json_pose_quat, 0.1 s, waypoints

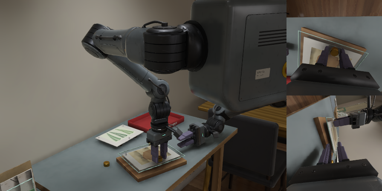R 399 -71 57, -6 99 -14, -1 14 99, 23. L 329 84 59, 0 0 -100, -20 98 0, 36. Base. Camera -587 641 682, 84 -45 -32, -47 -88 -1
{"right": {"position": [0.399, -0.071, 0.057], "rotation": [0.019, 0.021, -0.754, -0.656], "gripper": 0.023}, "left": {"position": [0.329, 0.084, 0.059], "rotation": [0.002, -0.102, 0.995, -0.001], "gripper": 0.036}, "base": [0.000, 0.000, 0.000]}

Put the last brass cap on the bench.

{"right": {"position": [0.398, -0.070, 0.057]}, "left": {"rotation": [-0.002, -0.094, 0.996, 0.002]}, "base": [0.000, 0.001, 0.000]}
